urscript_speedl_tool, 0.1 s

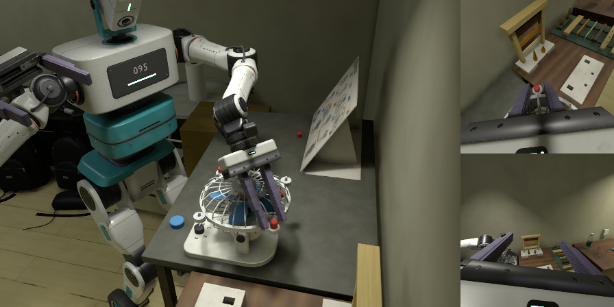R -327 271 634, 86 15 -50, -51 14 -85, 128. L 57 590 637, 31 77 -56, -87 0 -49, 36. Base. Camera 773, -3 54 84, 100 6 0

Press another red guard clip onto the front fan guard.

speedl(in_tool([0.000, 0.000, 0.000, 0.00, 0.00, 0.00]), a=5) # right
rq_move(0) # right
speedl(in_tool([0.000, 0.000, 0.000, 0.00, 0.00, 0.00]), a=5) # left
rq_move(183) # left
set_base([0.000, 0.000, 0.00])
